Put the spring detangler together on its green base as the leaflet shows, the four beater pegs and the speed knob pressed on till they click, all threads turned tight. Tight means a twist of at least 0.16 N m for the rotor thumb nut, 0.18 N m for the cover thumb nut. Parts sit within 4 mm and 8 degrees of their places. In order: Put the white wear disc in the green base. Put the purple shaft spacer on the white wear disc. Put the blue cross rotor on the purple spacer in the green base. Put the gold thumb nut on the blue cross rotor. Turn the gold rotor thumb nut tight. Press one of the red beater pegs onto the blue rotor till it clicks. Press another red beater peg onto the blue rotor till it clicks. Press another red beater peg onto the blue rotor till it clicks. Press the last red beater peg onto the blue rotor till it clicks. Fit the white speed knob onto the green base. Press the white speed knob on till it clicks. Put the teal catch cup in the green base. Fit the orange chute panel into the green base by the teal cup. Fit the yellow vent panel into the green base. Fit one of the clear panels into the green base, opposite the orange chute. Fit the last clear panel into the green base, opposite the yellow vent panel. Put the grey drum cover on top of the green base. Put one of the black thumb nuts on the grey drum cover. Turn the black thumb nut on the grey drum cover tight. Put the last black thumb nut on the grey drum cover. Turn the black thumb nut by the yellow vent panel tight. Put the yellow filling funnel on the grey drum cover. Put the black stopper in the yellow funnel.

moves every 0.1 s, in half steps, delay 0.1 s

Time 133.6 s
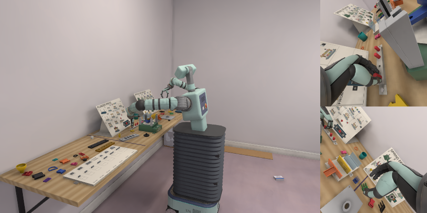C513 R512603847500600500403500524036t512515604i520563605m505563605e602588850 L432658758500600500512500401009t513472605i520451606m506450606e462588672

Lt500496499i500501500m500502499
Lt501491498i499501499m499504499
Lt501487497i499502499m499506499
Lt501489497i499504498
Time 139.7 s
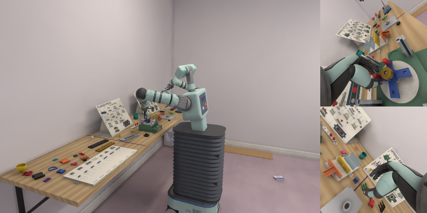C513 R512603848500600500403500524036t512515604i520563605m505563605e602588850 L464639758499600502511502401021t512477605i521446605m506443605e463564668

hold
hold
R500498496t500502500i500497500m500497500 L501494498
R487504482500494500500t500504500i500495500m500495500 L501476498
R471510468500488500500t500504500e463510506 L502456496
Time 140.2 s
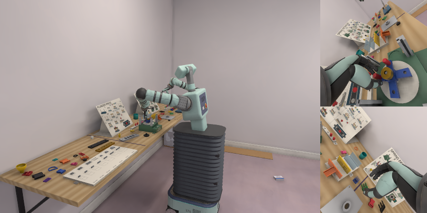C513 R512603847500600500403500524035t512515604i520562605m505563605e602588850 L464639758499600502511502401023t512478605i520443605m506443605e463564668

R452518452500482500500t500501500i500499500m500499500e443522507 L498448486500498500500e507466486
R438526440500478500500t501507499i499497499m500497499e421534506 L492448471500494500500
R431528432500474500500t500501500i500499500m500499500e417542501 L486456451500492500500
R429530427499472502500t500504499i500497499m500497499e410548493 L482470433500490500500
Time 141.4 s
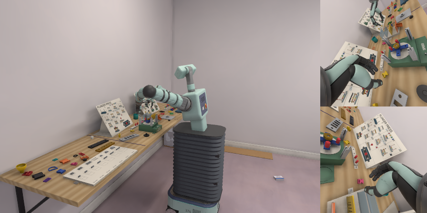C513 R470622808501600500404501471025t513521604i520558605m505558605e553609841 L450616717499600501537501407023t512478605i520443605m506443605e481554627

R429532431499474502500e426522438 L470468398498482499500
R429532431499474502500e429516436 L469468400498482499500
R434540436499476502500e437516433 L468470402498482499500
R440550441501478503500 L470470403498482499500
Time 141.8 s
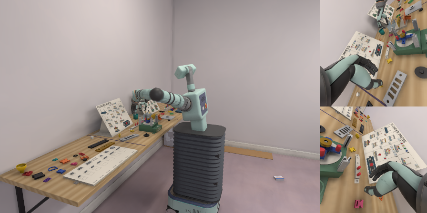C513 R452631791501600500413501450025t513521604i520558605m505558605e534613824 L443609692500600501550501414023t512478605i520443605m506443605e497557610

R453568455501482503500 L472470412498482499500
R469580469499488502500 L477474426497486501500
R486582484 L486480448497490501500
R497574496 L492486467498494499500
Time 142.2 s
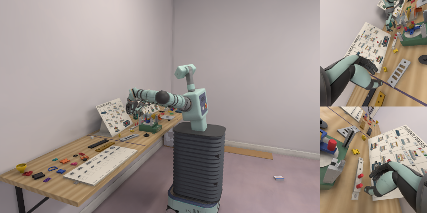C513 R443644783501600500420501441025t513521604i520558605m505558605e529617816 L437605675500600501559501419023t512478605i520443605m506443605e503559605

R504556502499500502500 L497492483500496500500
R504536502 L500496496
R504516502
hold
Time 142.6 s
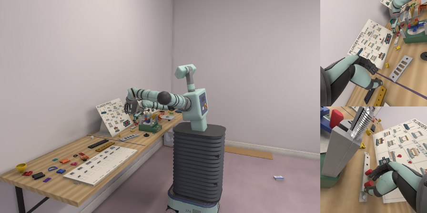C513 R442657782501600500420501440025t513521604i520558605m505558605e530622812 L436603670500600501562501421023t512478605i520443605m506443605e505560604

L504496502
hold
hold
hold
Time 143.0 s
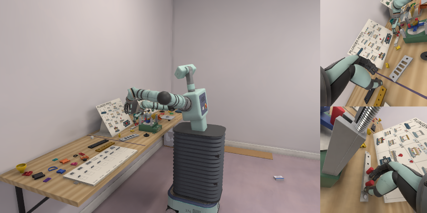C513 R442658782501600500420501440025t513521604i520558605m505558605e530623812 L436603670500600501562501421023t512478605i520443605m506443605e505560604

L503496504
R503496504 L504496504
L504496504
hold
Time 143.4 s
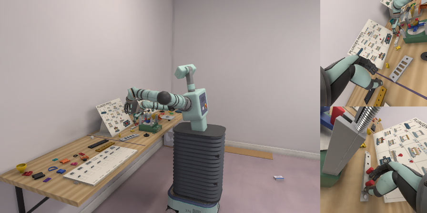C513 R442658782501600500420501440025t513521604i520558605m505558605e530623812 L436603671500600501562501421023t512478605i520443605m506443605e505560604

hold
R504498500
R504498500501500503500t500503500i500497500m500498500
Rt500506500i500495500m500496500
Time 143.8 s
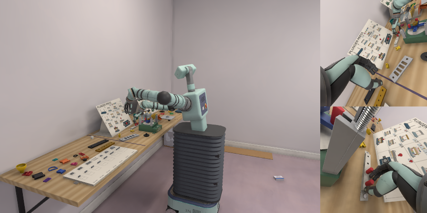C513 R442658782501600500420501440025t513521604i520558605m505558605e530623812 L436603671500600501562501421023t512478605i520443605m506443605e505560604

Ri500495500
Rt500505500i500495500m500496500
Rt500504500i500495500m500496500
Rt500504500i500495500m500496500
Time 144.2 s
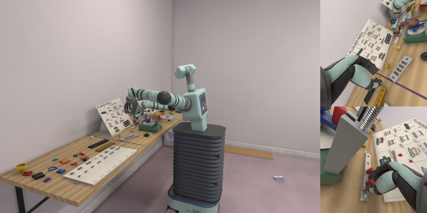C513 R442658782499600501420500440015t513526604i520553605m505554605e531623813 L436603671500600501562501421023t512478605i520443605m506443605e505560604

Rt500504500i500494500m500496500
Ri500494500m500496500
Rt500499500i500499500m500498501
Rt500506498i499497498m500499499
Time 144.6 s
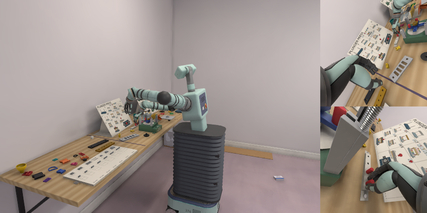C513 R442658782499600501420500440009t513528605i520548606m505550605e531623813 L436603671500600501562501421023t512478605i520443605m506443605e505560604

Rt501511496i499496498m500497498
Rt501515495i499494497m500496497
Rt502513496
Ri498494498m500494498
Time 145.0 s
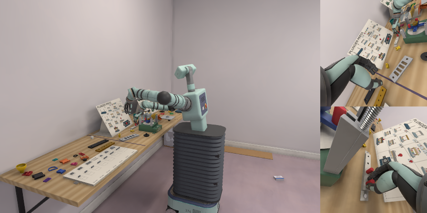C513 R442658782500600501420500440007t513530604i520547605m505550605e531623813 L436603671500600501562501421023t512478605i520443605m506443605e505560604

hold
Rt501511496
hold
hold
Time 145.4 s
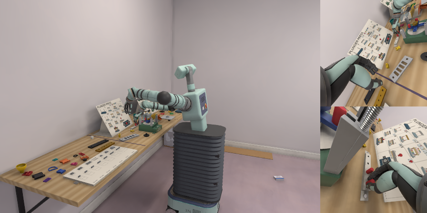C513 R442658782500600501420500440006t513531604i520548605m506551605e531623813 L436603671500600501562501421023t512478605i520443605m506443605e505560604

R504484502
R504466500
R503446499
R503428499
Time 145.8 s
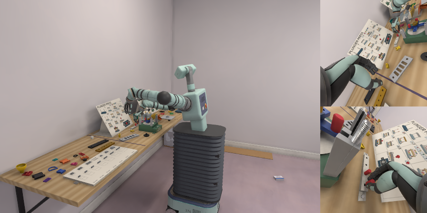C513 R443653782499600500420500440006t513530604i520547605m506551605e531622814 L436603671500600501562501421023t512478605i520443605m506443605e505560604

R506418496500504500500
R512416488500508500500
R523428471498518499500
R535444457498528499500
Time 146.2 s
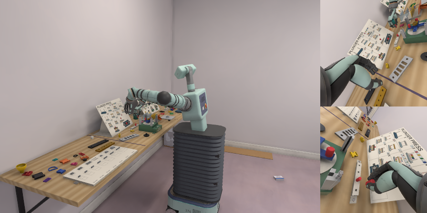C513 R444637780499600501417500444006t513531604i520547605m506551605e529615817 L436603671500600501562501421023t512478605i520443605m506443605e505560604

R541460449500534500500m499493497
R543474445500536500500
R544482444498536499500e494502490
R545484444498536499500e488500483
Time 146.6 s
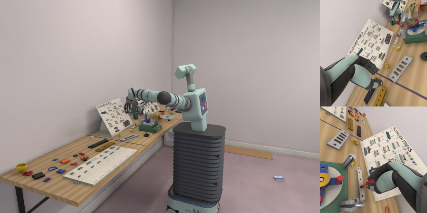C513 R452629769499600501405499467006t513531604i520547605m505550605e529613819 L436603671500600501562501421023t512478605i520443605m506443605e505560604

R545484444499538497500e481494479
R544484444499538497500
R544488444498536499500
R542496447500534500500
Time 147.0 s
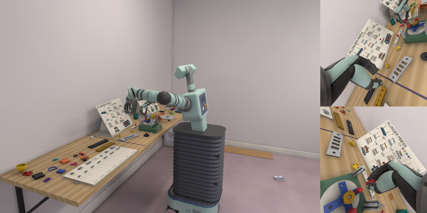C513 R462627756500600500400500495006t513531604i520547605m505550605e525612815 L436603671500600501562501421023t512478605i520443605m506443605e505560604

R535520457500528500500
R524538470498522499500
R515540483
R507532495
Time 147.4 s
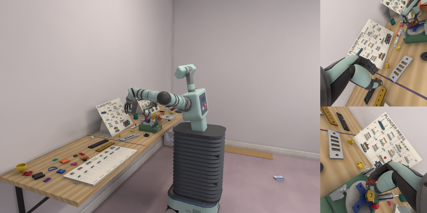C513 R468633747500600500401500514006t513531604i520547605m505550605e522613809 L436603671500600501562501421023t512478605i520443605m506443605e505560604

R504516500
R504502502500500500500
hold
hold
hold
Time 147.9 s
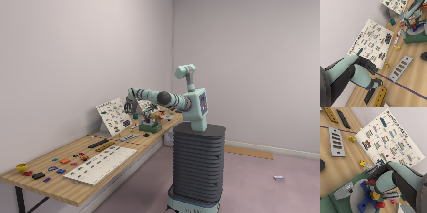C513 R468636747500600500401500514006t513531604i520547605m505550605e523614808 L436603671500600501562501421023t512478605i520443605m506443605e505560604

R503500499
hold
R503500499
R503502499
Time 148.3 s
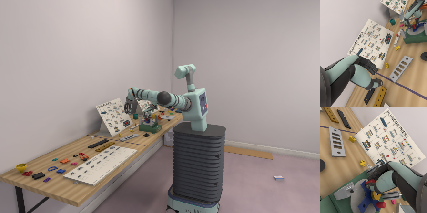C513 R468636747500600500401500514006t513531604i520547605m505550605e523615808 L436603671500600501562501421023t512478605i520443605m506443605e505560604

R503504499
R502506501
R502506501t501510497m500493496
R504506502
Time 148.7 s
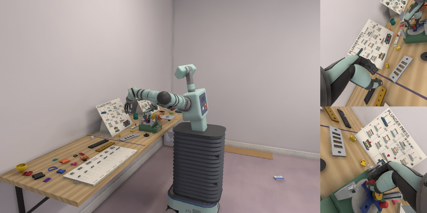C513 R468638747500600500401500514006t513531604i520547605m505550605e523616808 L436603671500600501562501421023t512478605i520443605m506443605e505560604

hold
hold
R502508501t502513495
R502514501t502516494i499493497m499492496
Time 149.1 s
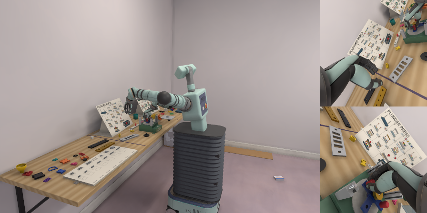C513 R468638747500600500401500514006t513530604i520547605m505550604e523616808 L436603671500600501562501421023t512478605i520443605m506443605e505560604

R504516502
R504518502
hold
hold
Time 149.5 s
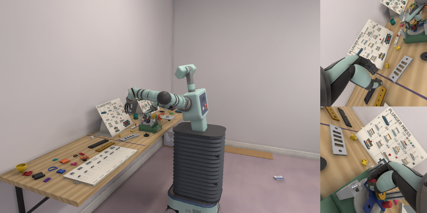C513 R468641747500600500401500514003t514531604i520545604m504550604e524617808 L436603671500600501562501421023t512478605i520443605m506443605e505560604

hold
R503496504
R503488504t499511496i499497499m500493498
R502488501t500504499i500499500m500498499
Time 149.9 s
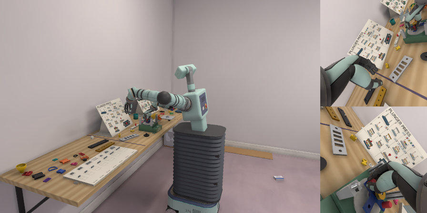C513 R468640747500600500401500514003t514531604i520545604m504550604e524617808 L436603671500600501562501421023t512478605i520443605m506443605e505560604

Rt500499500i500501500m500500499
Rt500499500m500501500
Rt500498500i500502500m500502500
Rt500498500i500502500m500502500
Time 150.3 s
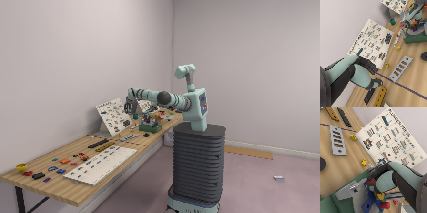C513 R468639747500600500401500514007t514529604i520547605m504552604e524617808 L436603671500600501562501421023t512478605i520443605m506443605e505560604

Rt500494500i500508500m500506500
Rt499494500i500509500m501507500
Rt499495500m501505501
Rt499497500m501501501
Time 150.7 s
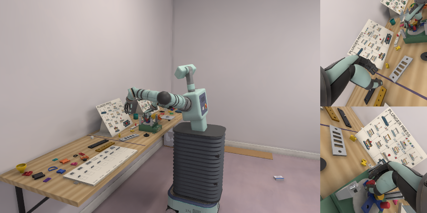C513 R468639747500600500401500514019t514524604i520554605m504558604e524616808 L436603671500600501562501421023t512478605i520443605m506443605e505560604

R504494502m501499501
R504476502
R501458503500502500500
R495444506500506500500
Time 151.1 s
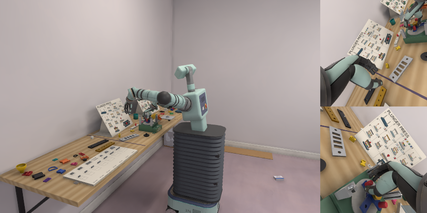C513 R468636747500600500401500515022t513522604i520556605m505558605e523615808 L436603671500600501562501421023t512478605i520443605m506443605e505560604

R488442514500512500500t499498501i500502501m500501500
R476460526500520500500
R464482536500528500500t500499500e492484494
R460500540500534500500e494494490
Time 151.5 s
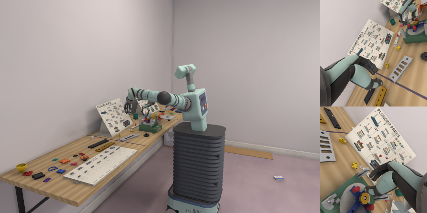C513 R464627751500600500404500526025t513521605i521558606m505558605e520607808 L436603671500600501562501421023t512478605i520443605m506443605e505560604

R458510544500536500500
R458514544501534503500
R458514544501534503500
R459516542502536501500
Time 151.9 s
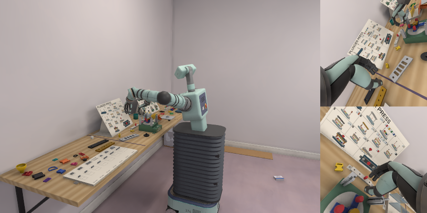C513 R454629760500600500414500550025t513521604i521558606m505558605e518606806 L436603671500600501562501421023t512478605i520443605m506443605e505560604

R459520542502536501500
R459530542501534503500
R459542542499532502500
R467560535499528502500
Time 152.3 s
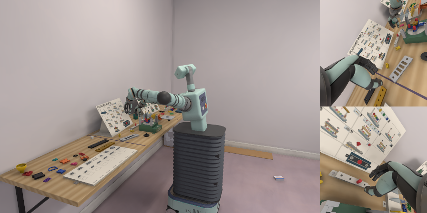C513 R444636769501600500430501571025t513521604i520558606m505558605e516605802 L436603671500600501562501421023t512478605i520443605m506443605e505560604

R476574526501522503500
R488576516502512501500
R499568506
R504550502501500503500
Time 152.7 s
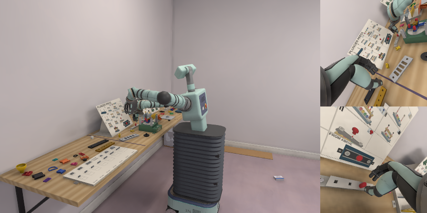C513 R439652774501600500441501580025t513521604i520558606m505558605e516609797 L436603671500600501562501421023t512478605i520443605m506443605e505560604

R504532500
R504514502
R502502501
hold
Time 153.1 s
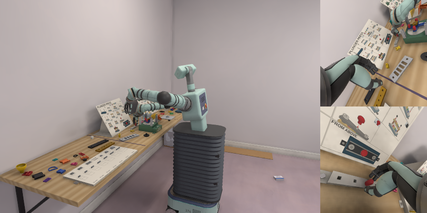C513 R439658774500600500440500580025t513521604i520558606m505558605e517612796 L436603671500600501562501421023t512478605i520443605m506443605e505560604

hold
R503496499
R503494499t500503500i499495500m500497500
Rt500505500i499493500m500495500
Ri500493500m500495500
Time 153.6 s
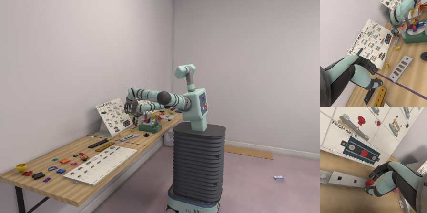C513 R439658774500600500440500580022t513522604i520556606m505557605e517612796 L436603671500600501562501421023t512478605i520443605m506443605e505560604

Rt500504500i500493499m500495500
Rt500504500i500493499m500495500
Rt500504500i500494500m500495500
Rt500502500m500495500
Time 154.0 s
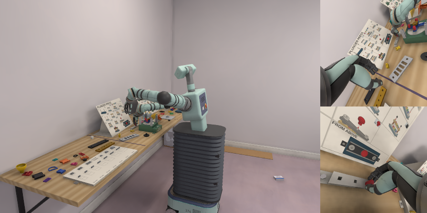C513 R439658774500600500440500580011t513527605i520548605m505551606e517612796 L436603671500600501562501421023t512478605i520443605m506443605e505560604

Rt500499500i500501500m500494500
Rt500502499i499497499m500499499
R504498500t500508498i499495498m500498498
Rt501512497i499493498m500498498
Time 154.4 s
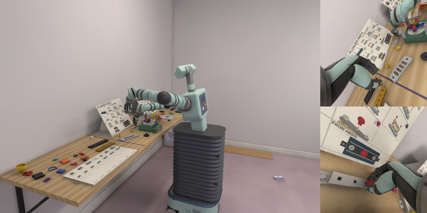C513 R439658774500600500440500580009t513526605i520547606m505548606e517612796 L436603671500600501562501421023t512478605i520443605m506443605e505560604

Rm500497498
Rt501509497m500496498
hold
hold
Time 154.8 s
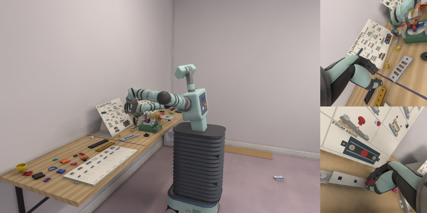C513 R439658774500600500440500580007t513528604i521547606m505548605e517612796 L436603671500600501562501421023t512478605i520443605m506443605e505560604

hold
R504482502
R504466502
R503446499
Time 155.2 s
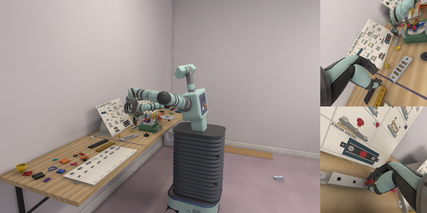C513 R439656774500600500440500580007t513528604i521547606m506548605e517612796 L436603671500600501562501421023t512478605i520443605m506443605e505560604

R503430499e490468506
R504420500
R504418500500498500500
R504434500500490500500t502510497
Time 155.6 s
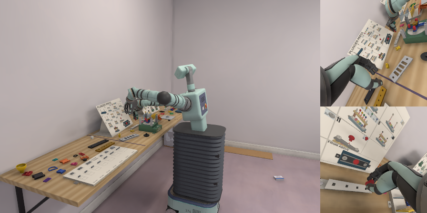C513 R439641774500600500440500580007t513528604i521546606m506548605e515606798 L436603671500600501562501421023t512478605i520443605m506443605e505560604

R505456498500480500500i498493497m499495498
R508472497500472500500t502511497
R509480496500466500500
R509486496500464500500
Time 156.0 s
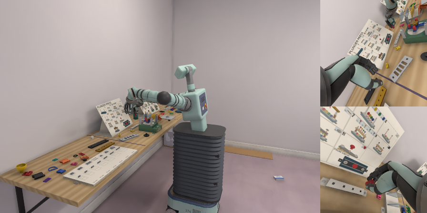C513 R440632773500600500425500566006t513528604i521546605m505548605e516603803 L436603671500600501562501421023t512478605i520443605m506443605e505560604

R509488496498464499500
R509490496498464499500
R509490496500464500500t502512496m500495498
R509490496500464500500
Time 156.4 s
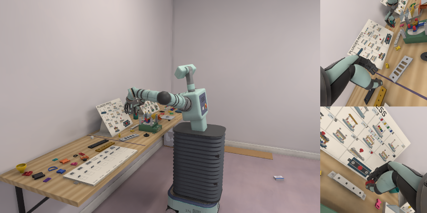C513 R441630772500600500411500546006t513529604i521546605m505548605e518604807 L436603671500600501562501421023t512478605i520443605m506443605e505560604

R509492496498464499500
R510492494497464501500
R513490493499464502500
R515490492500464500500
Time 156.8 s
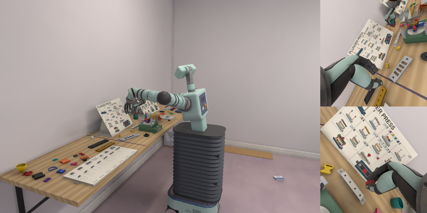C513 R443629770500600500401500517006t513529604i521546605m505548605e521605813 L436603671500600501562501421023t512478605i520443605m506443605e505560604

R518492491498464499500
R528492489498464499500
R538490483500464500500
R546490480500464500500
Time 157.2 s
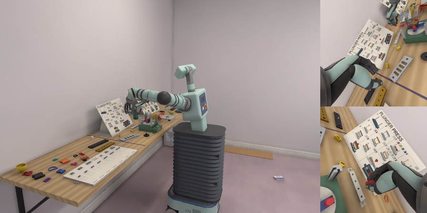C513 R447628768500600500400500493006t513529604i521546605m505548605e524606816 L436603671500600501562501421023t512478605i520443605m506443605e505560604

R552490477498464499500
R554492477498464499500
R552492477500464500500
R552492477499464497500
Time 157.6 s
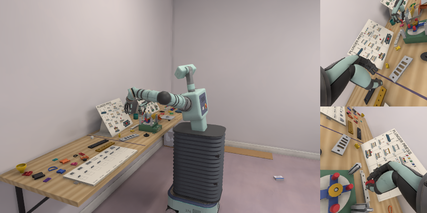C513 R459626762499600500407499462006t513529604i521546605m505548605e529608822 L436603671500600501562501421023t512478605i520443605m506443605e505560604

R553492475499464497500
R553490475498464499500
R554492477498464499500
R554498477501464498500
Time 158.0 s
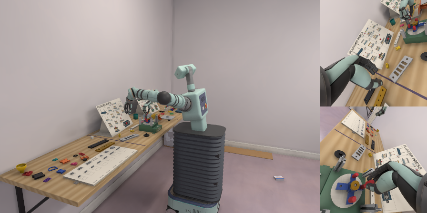C513 R468625757499600499419499441006t513529604i521546605m505548605e531609824 L436603671500600501562501421023t512478605i520443605m506443605e505560604

R550508476501464498500
R541526480499470497500
R531542486499480497500
R519542494500488500500
